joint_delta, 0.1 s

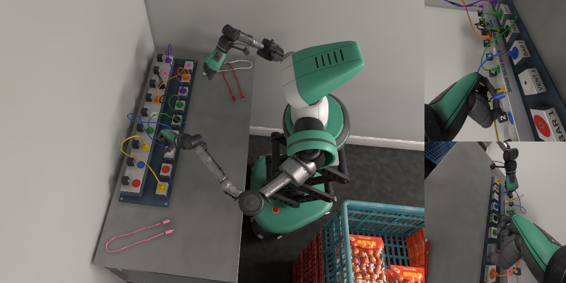R joints 56 53 -13 119 83 -95 -25, 478 -227 193, 23 -11 -97, 42 91 0, 12, tips 17 28 107, 17 66 108, 6 44 74, -10 40 66, -21 39 59. L joints 81 44 -65 96 48 -49 -28, 688 139 115, 69 28 -67, -39 92 -2, 2, tips 19 -34 106, 18 -57 107, 6 -45 63, -10 -43 56, -22 -42 50. Torso joints 192. Base. Camera 368 874 1412, 6 -51 -86, -100 -8 -2

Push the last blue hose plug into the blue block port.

R500500500500500500500499i500500500m500499500r500500499l500500500 L479492493459377564526498t503473480i506524480m500500500r500501500l500500500 B500500500
